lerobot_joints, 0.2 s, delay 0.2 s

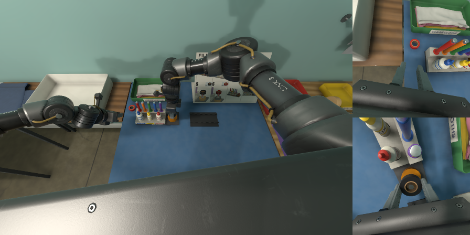R joints 82 3 -110 77 -68 -3 90, 524 -47 72, 0 0 -100, 97 -25 0, 48. L joints 70 52 -98 115 -37 -40 112, 533 251 106, 53 -21 -82, -35 -94 1, 28. Torso joints 801. Camera 117 -9 701, 51 -7 -86, -14 -99 0
{"right_j1.pos": 82.4, "right_j2.pos": 2.9, "right_j3.pos": -110.2, "right_j4.pos": 77.1, "right_j5.pos": -68.2, "right_j6.pos": -3.1, "right_j7.pos": 89.6, "right_grip.pos": 43, "left_j1.pos": 69.5, "left_j2.pos": 51.5, "left_j3.pos": -98.4, "left_j4.pos": 115.2, "left_j5.pos": -37.5, "left_j6.pos": -40.3, "left_j7.pos": 111.9, "left_grip.pos": 25, "t1.pos": 800.8}

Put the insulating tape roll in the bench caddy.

{"right_j1.pos": 81.0, "right_j2.pos": 2.4, "right_j3.pos": -110.9, "right_j4.pos": 75.2, "right_j5.pos": -67.1, "right_j6.pos": -3.6, "right_j7.pos": 88.5, "right_grip.pos": 34, "left_j1.pos": 69.5, "left_j2.pos": 51.5, "left_j3.pos": -98.4, "left_j4.pos": 115.3, "left_j5.pos": -37.5, "left_j6.pos": -40.3, "left_j7.pos": 111.9, "left_grip.pos": 25, "t1.pos": 800.8}
